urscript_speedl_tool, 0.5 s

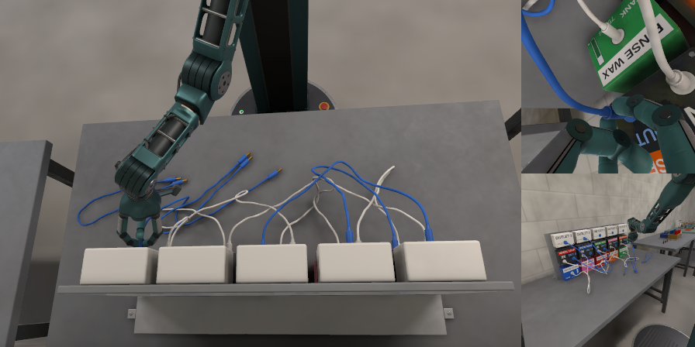R -393 874 143, -24 74 -62, 24 -58 -78, 21, tips 0 29 106, 12 7 152, -11 7 152. Base. Camera 1799, -11 94 32, 99 11 0

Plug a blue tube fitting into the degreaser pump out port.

speedl(in_tool([0.000, 0.006, 0.005, 0.00, 0.00, 0.00]), a=5)
rq_move(244)
set_thumb([0.000, 0.000, 0.000])
set_index([0.000, 0.000, 0.000])
set_middle([0.000, 0.000, 0.000])
set_base([0.000, 0.000, 0.000])
